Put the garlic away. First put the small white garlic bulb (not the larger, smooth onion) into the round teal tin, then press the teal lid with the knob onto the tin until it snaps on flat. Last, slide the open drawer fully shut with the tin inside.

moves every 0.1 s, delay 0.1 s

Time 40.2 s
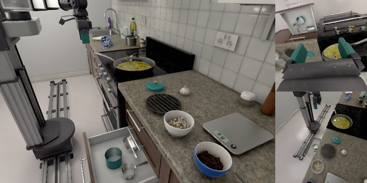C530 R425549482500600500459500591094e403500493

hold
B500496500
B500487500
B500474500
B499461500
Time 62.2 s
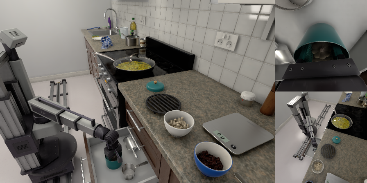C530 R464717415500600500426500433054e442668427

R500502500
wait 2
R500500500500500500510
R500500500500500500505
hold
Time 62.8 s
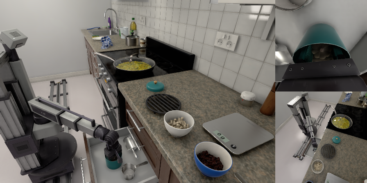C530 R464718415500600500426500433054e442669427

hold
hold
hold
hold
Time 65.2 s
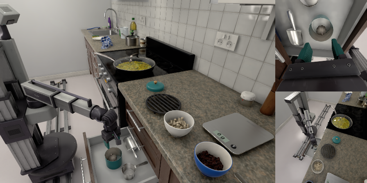C530 R464680415500600500426500433059e442633427

R500470500e500476500
R500469500e500476500
R500469500e500476500
R500469500e500476500
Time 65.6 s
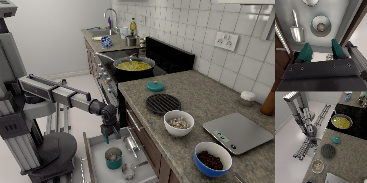C530 R464670415500600500426500433059e442623427

R500468500e500476500
R500470500e500476500
R500470500e500476500
R500469500e500476500
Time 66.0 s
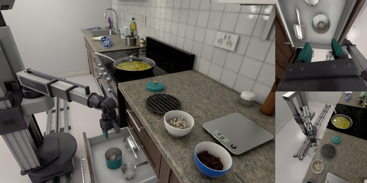C530 R464660415500600500426500433059e442613427

R500469500e500476500
R500469500e500476500
R500469500e500476500
R500470500e500476500
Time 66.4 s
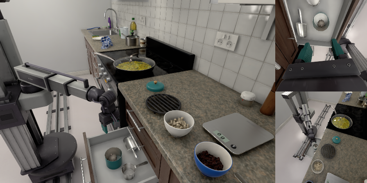C530 R464650415500600500426500433059e442603427

R500469500e500476500
R500469500e500476500
R500469500e500476500
R500469500e500476500
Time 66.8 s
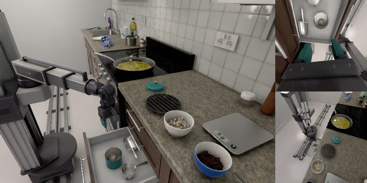C530 R464640415500600500426500433059e442593427

R500470500e500476500
R501470500e500476500
R500472500e500476500
R500475500e499476500
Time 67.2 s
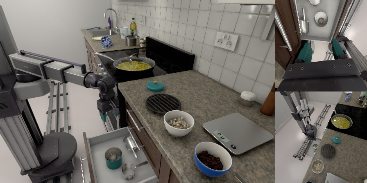C530 R464630415500600500426500433059e442583427

R500479500e499480500
R500486500e500486500
R500492500e499492500
R500495500e499495500
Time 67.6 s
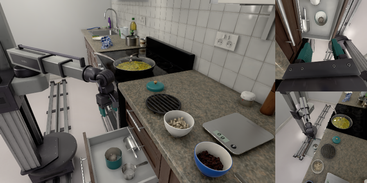C530 R464623415500600500426500433059e442574427

hold
hold
hold
R501500500497500496500
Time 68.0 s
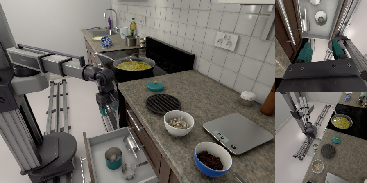C530 R464622415500600500426500433059e442573427

R502499499492500492500
R504497500486500487500
R507493501481500483500
R510487503478499481500
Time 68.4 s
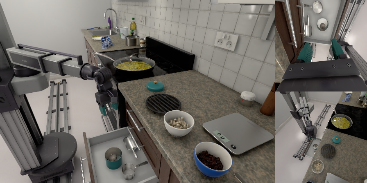C530 R465621415512598487426500433059e438573431

R512482505478498481497
R515478509478498480500
R518474513479497480500
R524471521480495480500
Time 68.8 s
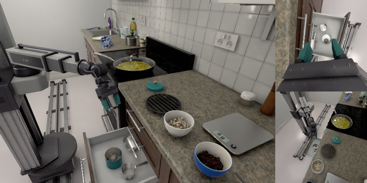C530 R471614417537584460427500431059e430573444

R531469528481491481500
R536471535484488482496
R539474539487487485494
R541480541491486488500
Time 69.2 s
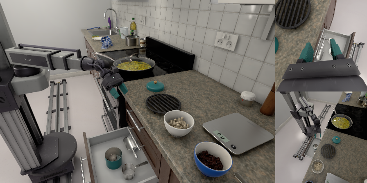C530 R483603429561561450436500423050e429573459

R541486542495486492500
R541492544497486495500
R541495545499486497497
R541497544500486498500
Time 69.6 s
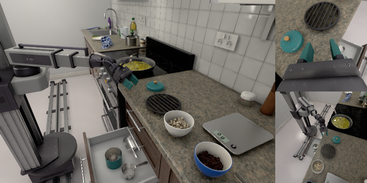C530 R499598446575551458451499413047e436573469

R540499544500487499500
R537499541500489499500
R531499534500490499500
R523500525500493500500
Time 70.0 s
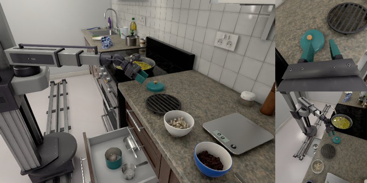C530 R514598463581550471466500406047e448573478

R515500517500495500500
R509500510
R505500505
R502500502500499500500
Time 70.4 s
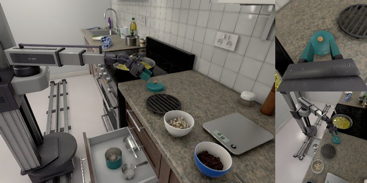C530 R519598469583550475472500404047e453573482

R501500501
hold
hold
R505502499501500501500
R511505498501500503495
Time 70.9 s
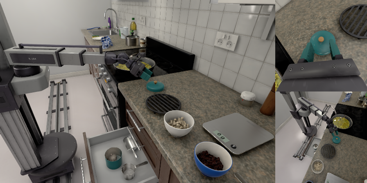C530 R520598469583550476472500404047e454573482

R518509497502500505500
R522511496502500507490
R521511495502500508500
R518510495502500508491
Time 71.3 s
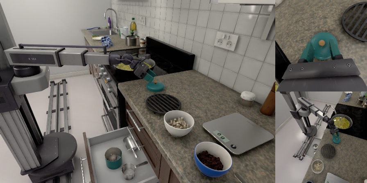C530 R526601468580555477472500404043e462574481

R513508497502500506500
R508506498501500504500
R504503499
hold
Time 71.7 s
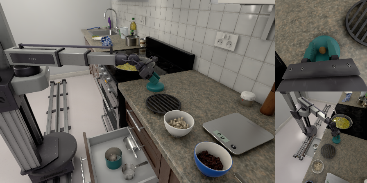C530 R531604467575563478472500404034e470573479

hold
R499500500500500500466
hold
R500500500
hold
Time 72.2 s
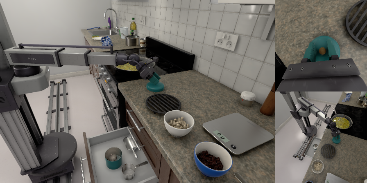C530 R532604467574563478472499404034e470573479

hold
hold
R499498501500500498500
R498494502499500496500
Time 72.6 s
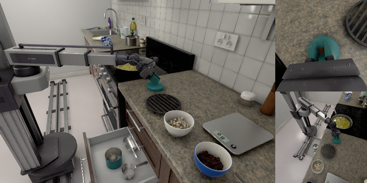C530 R532604467574563478472499404019e470573479

R493489501498500492500
R485484497497500489500
R472483489497502488500
R458486480497505491500
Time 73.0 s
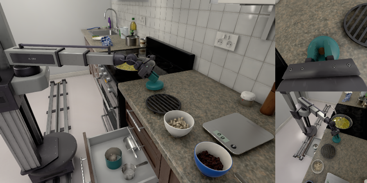C530 R529600467580555477472500404019e465573480

R450491475498508494500
R447495472498509497500
R447497471499509498500
R446498471499509499500
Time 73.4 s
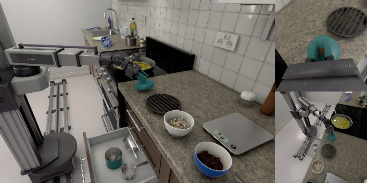C530 R511596457582547468464500407019e446573476

R445499472499509499500
R445500474500509500500
R444501474500509500500
R444502474500509501500
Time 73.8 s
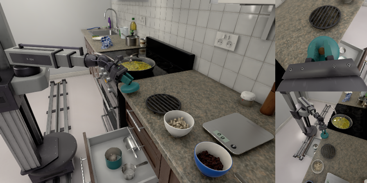C530 R489595446579546459454500411019e426573471

R444503474501508502500
R444504474501508502500
R447505476502508503500
R451506478502507503500
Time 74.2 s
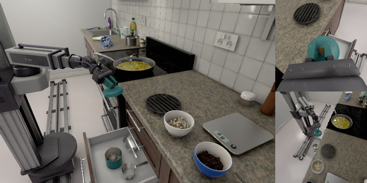C530 R467596436573547451444500417019e407573467

R460506481502506503500
R471504486501505503500
R484503492
hold
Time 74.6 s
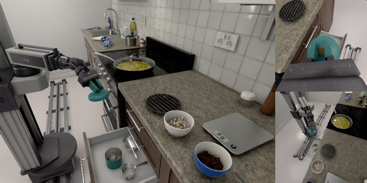C530 R450598428567551447438500422019e394573463

R499501499
hold
hold
hold
R499502500
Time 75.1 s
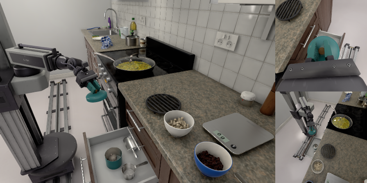C530 R449598428566552446437500422019e393573463

R499506500e500506500
R500510500e500510500
R500513500e501513500
R500517500e500517500
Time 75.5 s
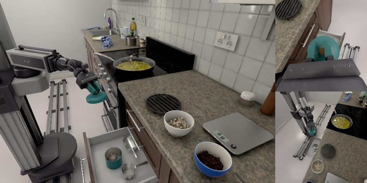C530 R449601428566552446437500422019e393575463

R500521500e500521500
R500525500e501523499
R500528500e501524499
R500531500e502524498
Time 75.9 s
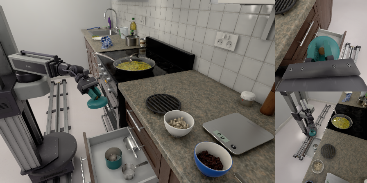C530 R449610428566552446437500422019e393583463

R500530500e502524499
R500529500e501524499
R500528500e501524499
R500528500e500524499
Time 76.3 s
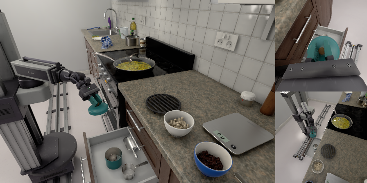C530 R449620428566553447437500422019e393593463

R500527500e500524500
R500527500e500524500
R500527500e500524500
R500528500e500524500
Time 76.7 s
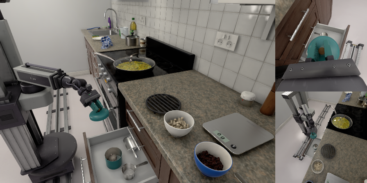C530 R449630428566553446437500422019e393603463

R500528500e500524500
R500528500e500524500
R500528500e500524500
R500528500e500524500
